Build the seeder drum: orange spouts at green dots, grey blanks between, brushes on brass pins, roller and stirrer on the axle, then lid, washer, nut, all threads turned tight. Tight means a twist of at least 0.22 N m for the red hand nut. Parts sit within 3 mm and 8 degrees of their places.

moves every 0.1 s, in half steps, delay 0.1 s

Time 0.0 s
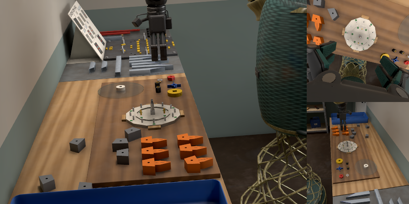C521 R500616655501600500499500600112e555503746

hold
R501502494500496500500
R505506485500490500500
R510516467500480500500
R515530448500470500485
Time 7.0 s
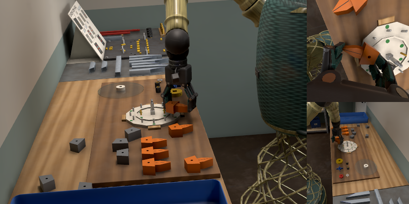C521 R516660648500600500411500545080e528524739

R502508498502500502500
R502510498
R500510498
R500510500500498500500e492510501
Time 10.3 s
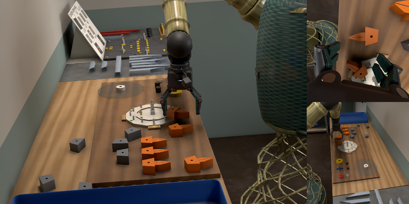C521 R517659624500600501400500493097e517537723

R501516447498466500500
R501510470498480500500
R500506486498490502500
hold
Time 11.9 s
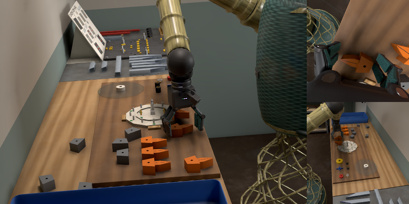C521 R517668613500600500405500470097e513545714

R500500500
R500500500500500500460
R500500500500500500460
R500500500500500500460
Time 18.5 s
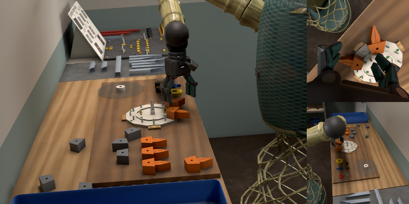C521 R516656660500600499415500447091e511558774

R507500426500508500500e473508426
R510500390502510500500e471492387
R512500374500510500500e474492371
R513500372498512500500e481494369
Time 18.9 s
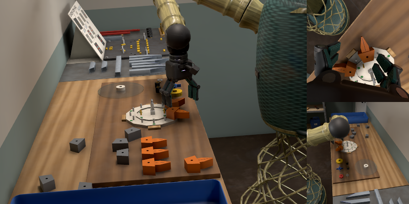C521 R517656646500600500413500451097e507559760

R512500374498512500500e488496372
R513500372500512500500e494502373
R511500370500512502500e498506374
R511500372498512502500e506506377
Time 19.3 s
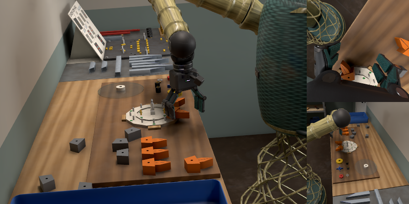C521 R520656616501600501408501460097e504559724

R510500374498512502500e511510382
R513504372498514500500e513522380
R511508372498514500500e510540386
R510512378498512502500e515538391
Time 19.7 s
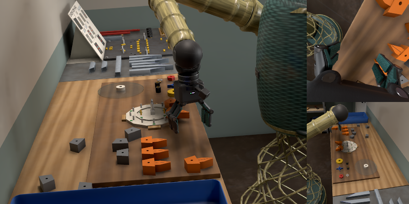C521 R522657592501600501405501468097e506562704

R510516386498510502500e523534396
R509518404498510502500e524526413
R505518428498508502500e520522434
R502512454
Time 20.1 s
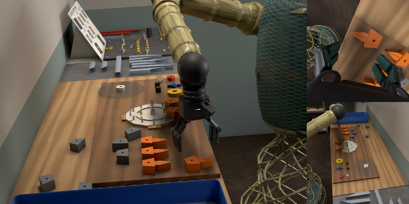C521 R525660567501600501403501476097e510570682

R500506476498502502500
R499502492
R498500498
hold
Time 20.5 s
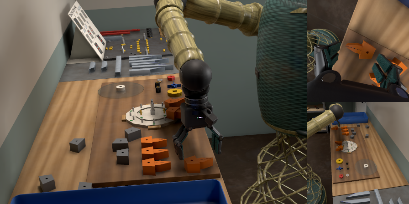C521 R525662560500600500402500478097e512571676

R500500500
hold
R500502500
R500506500
R500512500
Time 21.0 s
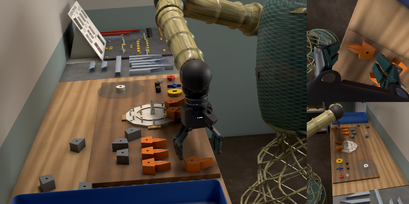C521 R525662560500600500402500478097e512571676

R500518500
R500522500
R500524500e495520495
R502518500e492524499
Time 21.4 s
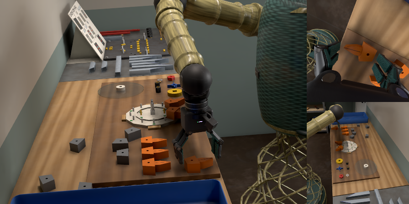C521 R525666560500600500402500478097e512573675

R500512500e492522501
R500506500e494516501
hold
hold
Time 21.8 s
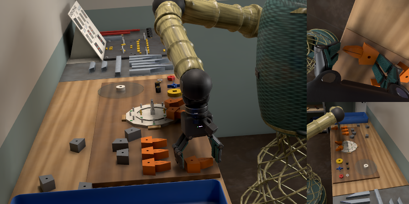C521 R525669560500600500402500478097e510577675

R500500500500498500460
R500500500500498500460
R500500500500500500460
R500498500500500500460
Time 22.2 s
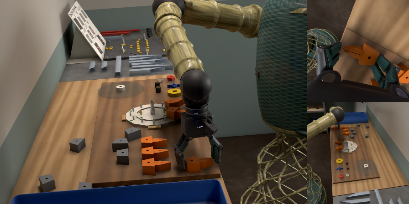C521 R525669560500600500403500477085e510578675

R500498500500500500490
R500500500500500500490
R500500500500500500490
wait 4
R500488500
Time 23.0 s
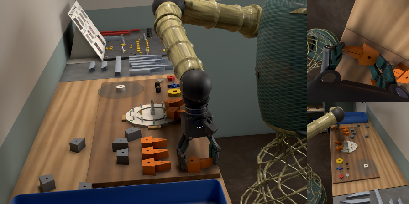C521 R525669560500600500403500477080e510577675

R500476502500502500500
R496458513500508500500
R491446527500518500500e496466532
R484452546500532500500e491462549
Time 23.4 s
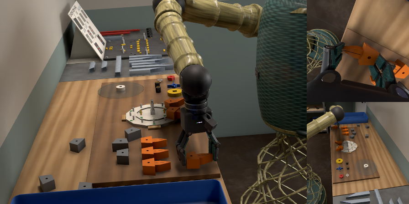C521 R525664561500600500402500480080e511574676

R474472564500546498500e487464561
R464488585500560498500e484462578
R460494600500570498500e486456589
R458498608500576500500e491452594
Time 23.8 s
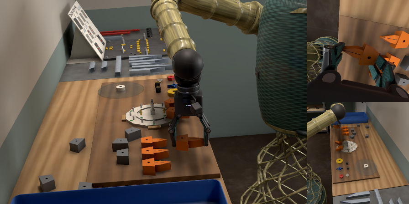C521 R518657577500600499402500520080e507563695

R456498612500580500500e497450595
R455500614500580498500e503452594
R453498614502580498500e508454591
R454498612502580500500e513454588
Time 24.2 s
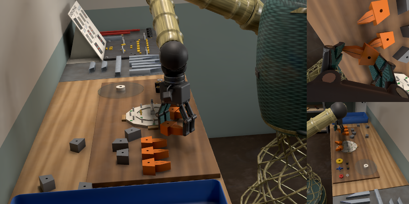C521 R510657598500600499425500566080e507555711

R456498608500576500500e518456582
R463500593500566498500e518464570
R470500578502556498500e517470554
R478500557502540500500e512478537
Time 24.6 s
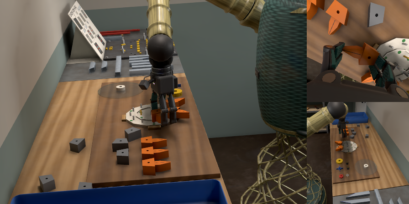C521 R501657621500600499471501596080e511546729

R485504536502526500500e508488524
R493510519502514500500e503498509
R497514506
R500510500
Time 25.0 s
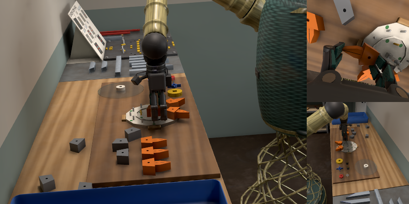C521 R497659630500600500494500600080e512544735

hold
hold
hold
R498500498
R496502497500500502500
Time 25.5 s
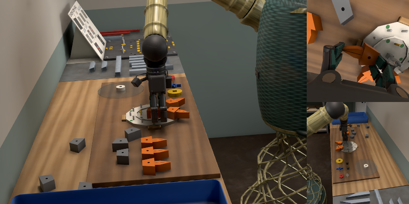C521 R497660630500600500494500600080e512544734

R498506500
R500508502
R500510500
R500510500
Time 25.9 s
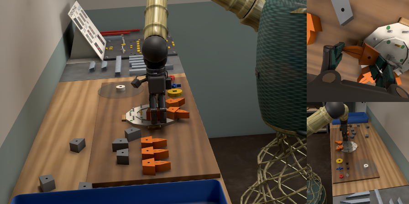C521 R497661630499600500494500600080e512544734

R500510498
R500510498
R500510498
R502510498
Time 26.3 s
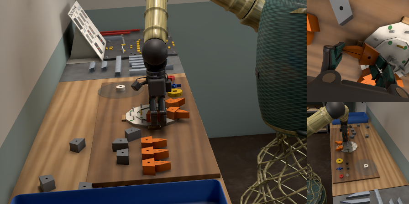C521 R497663630499600500494499600080e511545733

R502510498
R500510498
R500508498
hold
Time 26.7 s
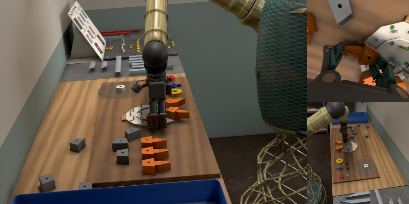C521 R497665630499600500494499600080e511545732

hold
R500500500500500500500
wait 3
R500500498500500500511
hold
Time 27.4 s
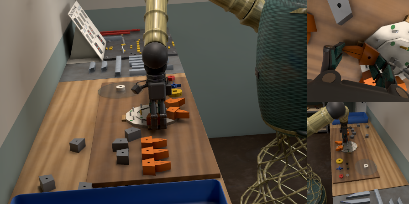C521 R497666630499600501494499600080e511545732

hold
hold
hold
R502490500
R502478500
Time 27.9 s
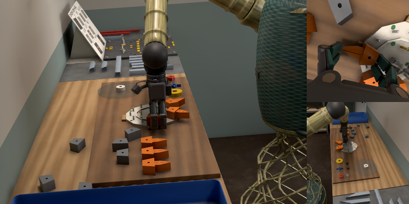C521 R497666630499600501494499600091e511545731

R500458498498502500500
R499444492498508500500e514478511
R498450475500522500500e515478486
R500470457500536500500e513482460
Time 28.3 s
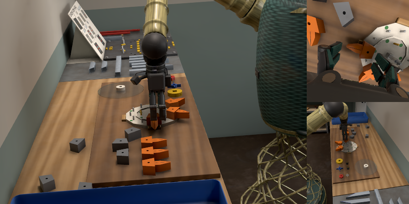C521 R497656629499600500499500600091e513542733

R499488461500530500500e502500468
Re486520498
Re476534518
R499502504500500500506e476538522
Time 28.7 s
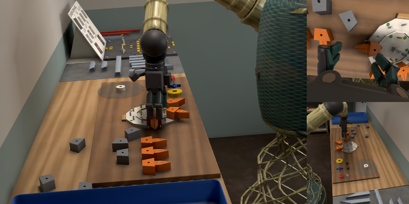C521 R496654623499600501515500599091e514541729

R499502471500524500500e487522483
R497504426500562498500e503500425
R497508392500590500500e519486382
R496514377500602500500e531486363
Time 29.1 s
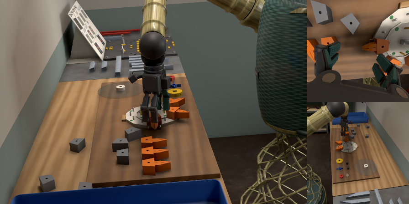C521 R496654613500600501544499590097e511546724

R495518379498604500500e537494362
R494522387498600502500e537502371
R495522404498586502500e534508390
R496520422498568502500e523516417
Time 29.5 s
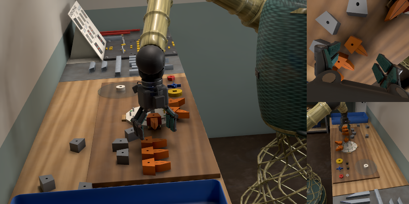C521 R494659588500600501594499535097e518545695

R497516449498546502500e508520453
R497512473498524502500
R498506489498510502500
hold
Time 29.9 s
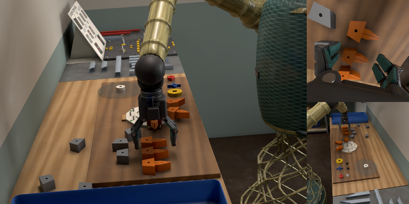C521 R494662579500600501600500506097e521549682

hold
hold
hold
hold
R502504500
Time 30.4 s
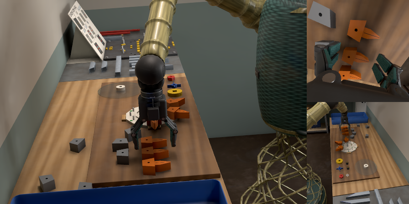C521 R494662578500600500600500506097e521548681

R500508500
R500514500
R500520502
R500522502
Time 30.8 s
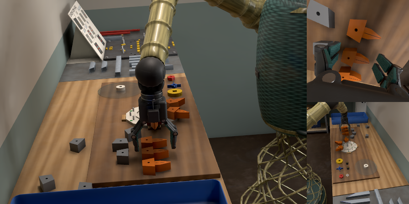C521 R494665579500600500600500506097e521549681

R500520500
R500516500
R500512500
Re493508505
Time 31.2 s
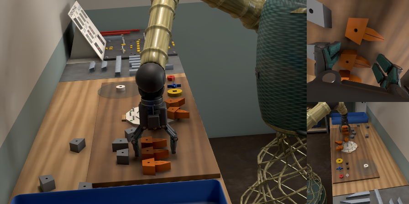C521 R494668579500600500600500506097e520551680

hold
hold
R502500500500500500460
R502500500500500500460
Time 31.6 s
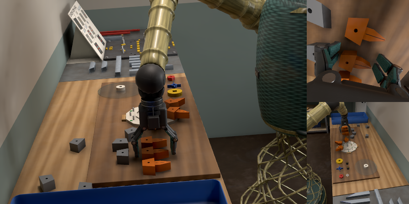C521 R494669579500600500600500506092e520552680

R500500500500500500460
R500500500500500500490
R500500500500500500490
R500500500500500500490
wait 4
R500488500
R499472504500498500500
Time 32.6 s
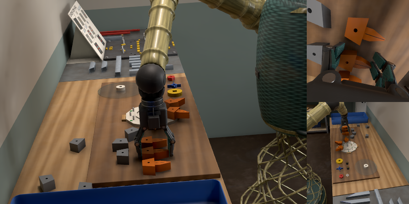C521 R494668579500600500600500506080e520551680

R495450515500488500500
R490436533500474500500e493476552
R482444556500452500500e476486577
R476464579500432498500e465496595
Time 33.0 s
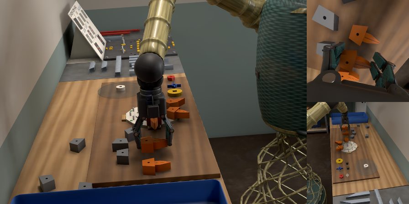C521 R493659582499600500599501516080e520547686

R468482602500414498500e455510616
R463494615500402500500e453524628
R462500621502396500500e456534634
R462500619502398500500e463536629
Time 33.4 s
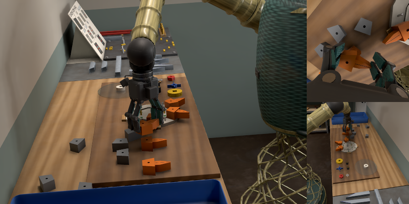C521 R486654602500600499571501570080e511548711

R463502615502400500500e472538625
R463502613502402500500e480540620
R464500611502404500500e487540616
R466502610502406500500e494540613
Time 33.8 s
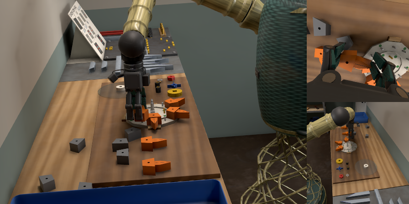C521 R478654627500600499503501600080e505556739

R467504606502408500500e498542603
R467510604502410500500e502542600
R468516598502416500500e506542590
R473520581502430500500e507538574
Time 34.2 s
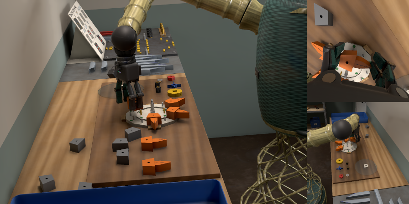C521 R471655651500600499438501579080e505565762

R482520558502448500500
R490514531502470500500
R498508514502486500500
R499502504
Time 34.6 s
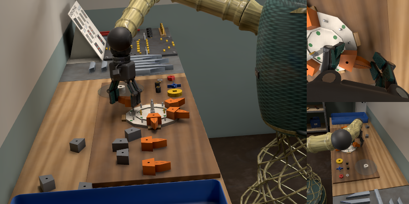C521 R467659664500600499412501548080e506572774

hold
hold
hold
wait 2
R500502498500498498500
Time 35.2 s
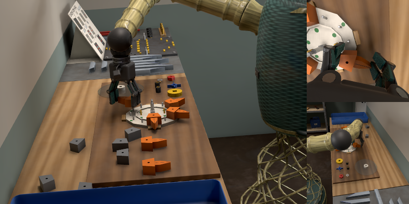C521 R467660665500600500411500546080e506572774

R503504496
R503506496
R502508498500498500500
R500510498
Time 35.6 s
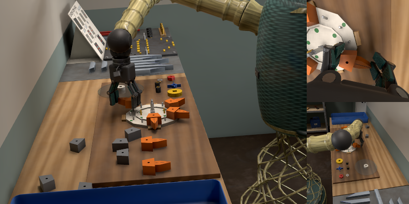C521 R467661664501600500411501546080e505572774

R500510498
R500508500
R500508500
R500510502
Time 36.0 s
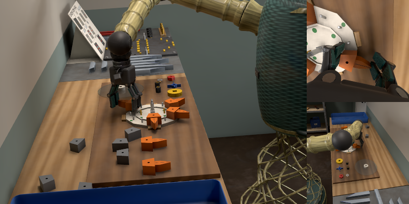C521 R467663664501600500411501545080e505573773

R500510500e497512504
R500508500
R500508500
R500506500
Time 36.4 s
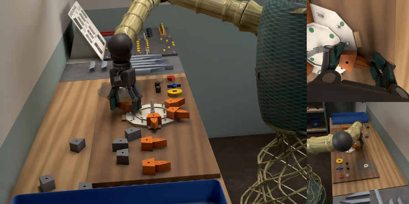C521 R467665664501600500411501545080e504575774

hold
hold
R500502500500500500511
hold
hold
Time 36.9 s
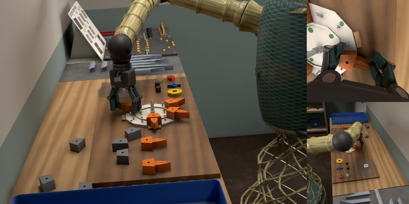C521 R467666664501600500411501545086e504575773

hold
R502494498
R500484498
R500470498
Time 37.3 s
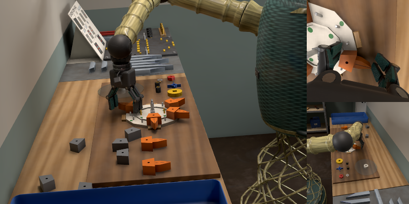C521 R467665664501600500411501545091e504575773

R501458496
R505458485500498500500e503484494
R510474465500496500500e494494477
R514492444500492500506e488496455
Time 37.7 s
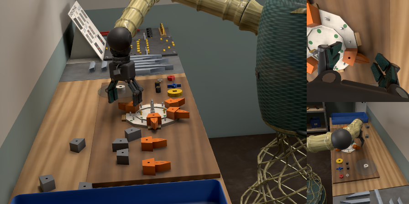C521 R467658663501600500410501544091e505571773

R521498418500488500500e481498434
R526498399500486500500e477502415
R533500384500484500500e477500400
R534500376500482502500e481502393
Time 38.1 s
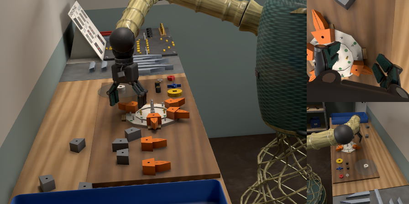C521 R471656647501600500407501537097e502571759

R535498374500482502500e485506390
R534500376500482500500e491506389
R534500376498482500500e496508387
R534500376498482502500e500512388
